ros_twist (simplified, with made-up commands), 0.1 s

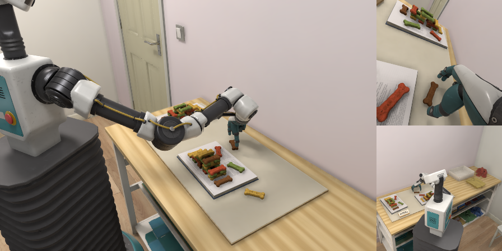R 486 -557 51, 0 -1 -100, 83 55 0, 78, tips 15 0 125, 24 93 126, 6 93 125, -10 40 66, -21 39 59. Base. Camera -509 -897 734, 75 42 -51, 47 -88 -5

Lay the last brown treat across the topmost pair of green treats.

twist: {linear: {x: 0.004, y: 0.006, z: -0.072}, angular: {x: 0.00, y: 0.00, z: 0.00}}
gripper: {position: 0.079}
thumb: {thumb_x: 0.000, thumb_y: 0.000, thumb_z: 0.000}
index: {index_x: 0.000, index_y: 0.000, index_z: 0.000}
middle: {middle_x: 0.000, middle_y: 0.000, middle_z: 0.000}
ring: {ring_x: 0.000, ring_y: 0.000, ring_z: 0.000}
little: {little_x: 0.000, little_y: 0.000, little_z: 0.000}
cmd_vel: {linear: {x: 0.000, y: 0.000}, angular: {z: 0.00}}
